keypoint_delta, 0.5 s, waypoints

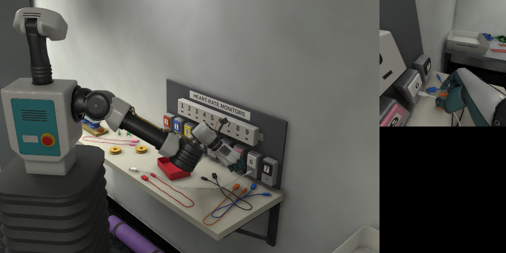R 218 864 1527, 41 85 34, 63 0 -77, 12, tips 15 28 124, 15 66 125, 7 44 74, -10 40 66, -22 39 59. Base. Camera 1829, 0 41 91, 100 -1 0

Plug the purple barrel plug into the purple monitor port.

R384465617420512505447514527t500499500i499500500m500500499r500500500l500500500 B500500500
